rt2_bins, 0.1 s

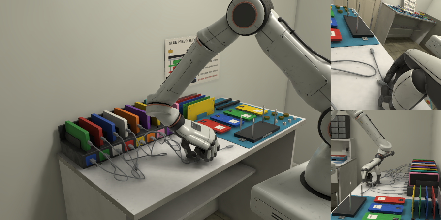R 526 66 -1, 17 -20 -97, -64 -77 5, 0, tips 24 51 155, 26 81 157, 9 62 105, -14 57 94, -30 55 85. Base. Camera -288 748 572, 79 -51 -34, -55 -84 -2

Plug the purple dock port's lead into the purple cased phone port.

0 128 128 128 128 128 128 255 128 128 128 128 128 128 128 128 126 128 128 128 128 128 128 128 128 128
